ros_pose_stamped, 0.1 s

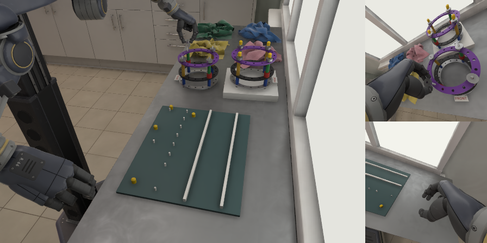R 381 -450 232, 3 34 -94, 100 -9 0, 32, tips 15 23 125, 24 70 126, 7 70 125, -10 40 66, -21 39 60. L 386 430 173, 0 0 -100, -92 -38 0, 18, tips 15 -29 125, 24 -62 125, 6 -63 126, -10 -42 56, -22 -42 51. Base. Camera 675 -721 641, -22 76 -62, 97 24 -4
right_pose: {position: {x: 0.3806, y: -0.4501, z: 0.2316}, orientation: {x: -0.727, y: -0.664, z: -0.128, w: 0.119}}
right_gripper: {position: 0.0318}
right_thumb: {thumb_x: 0.0151, thumb_y: 0.0235, thumb_z: 0.1245}
right_index: {index_x: 0.0241, index_y: 0.0701, index_z: 0.1256}
right_middle: {middle_x: 0.0067, middle_y: 0.0704, middle_z: 0.1252}
right_ring: {ring_x: -0.0098, ring_y: 0.0404, ring_z: 0.0657}
right_little: {little_x: -0.0211, little_y: 0.0387, little_z: 0.0596}
left_pose: {position: {x: 0.3864, y: 0.4296, z: 0.1725}, orientation: {x: 0.831, y: -0.556, z: 0.000, w: 0.002}}
left_gripper: {position: 0.0184}
left_thumb: {thumb_x: 0.0150, thumb_y: -0.0288, thumb_z: 0.1245}
left_index: {index_x: 0.0236, index_y: -0.0615, index_z: 0.1255}
left_middle: {middle_x: 0.0063, middle_y: -0.0630, middle_z: 0.1258}
left_ring: {ring_x: -0.0101, ring_y: -0.0424, ring_z: 0.0560}
left_little: {little_x: -0.0218, little_y: -0.0415, little_z: 0.0508}
base: {forward: 0.0000, left: 0.0000, turn_left: 0.000}

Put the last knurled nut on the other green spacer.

right_pose: {position: {x: 0.3805, y: -0.4502, z: 0.2313}, orientation: {x: -0.727, y: -0.664, z: -0.129, w: 0.119}}
right_gripper: {position: 0.0319}
right_thumb: {thumb_x: 0.0152, thumb_y: 0.0233, thumb_z: 0.1245}
right_index: {index_x: 0.0242, index_y: 0.0709, index_z: 0.1256}
right_middle: {middle_x: 0.0067, middle_y: 0.0703, middle_z: 0.1251}
right_ring: {ring_x: -0.0098, ring_y: 0.0405, ring_z: 0.0652}
right_little: {little_x: -0.0208, little_y: 0.0387, little_z: 0.0596}
left_pose: {position: {x: 0.3868, y: 0.4296, z: 0.1700}, orientation: {x: 0.833, y: -0.554, z: 0.000, w: 0.001}}
left_gripper: {position: 0.0036}
left_thumb: {thumb_x: 0.0161, thumb_y: -0.0417, thumb_z: 0.1207}
left_index: {index_x: 0.0226, index_y: -0.0553, index_z: 0.1237}
left_middle: {middle_x: 0.0060, middle_y: -0.0565, middle_z: 0.1235}
left_ring: {ring_x: -0.0102, ring_y: -0.0427, ring_z: 0.0558}
left_little: {little_x: -0.0214, little_y: -0.0415, little_z: 0.0507}
